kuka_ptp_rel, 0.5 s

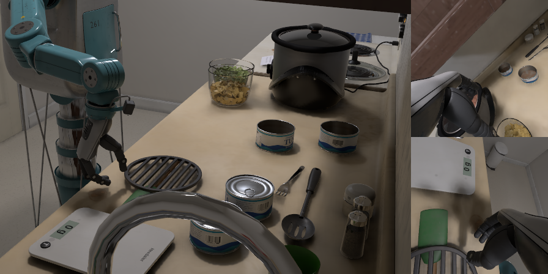R joints 62 57 -45 45 -119 92 -63, 489 -596 39, 36 36 -86, -61 -61 -51, 29, tips 15 25 124, 21 69 125, 4 68 125. L joints 100 -4 -48 64 40 -108 47, 570 -1 380, 0 0 -100, -100 0 0, 96, tips 15 12 123, 21 -106 124, 4 -106 125. Torso joints 369. Camera 988 -1479 573, -28 87 -40, 94 33 4

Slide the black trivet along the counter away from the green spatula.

R: PTP_REL {A1 -0.34, A2 -0.58, A3 -0.18, A4 -1.20, A5 -0.08, A6 -1.07, A7 -0.45}
R: GRIP(29.3)
